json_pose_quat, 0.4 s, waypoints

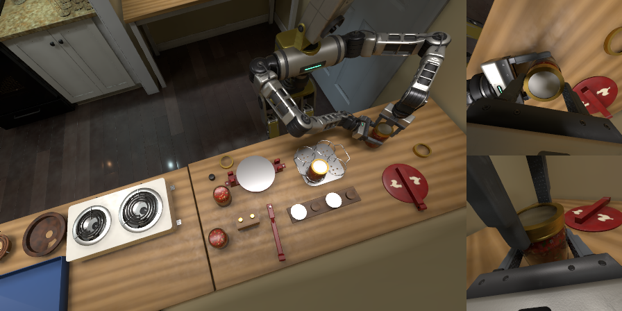R 415 266 68, 63 75 -20, 77 -64 0, 77. L 409 259 124, 1 0 -100, 89 45 1, 73. Base. Camera 767 -485 1030, -44 5 -89, 28 96 -9
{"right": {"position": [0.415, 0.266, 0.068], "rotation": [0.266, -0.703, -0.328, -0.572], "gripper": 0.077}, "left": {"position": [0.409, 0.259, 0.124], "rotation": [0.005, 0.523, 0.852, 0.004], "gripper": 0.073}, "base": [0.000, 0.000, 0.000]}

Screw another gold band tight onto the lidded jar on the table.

{"right": {"position": [0.416, 0.266, 0.068], "rotation": [0.265, -0.704, -0.329, -0.571], "gripper": 0.060}, "left": {"position": [0.409, 0.259, 0.123], "rotation": [0.011, 0.824, 0.566, 0.006], "gripper": 0.060}}
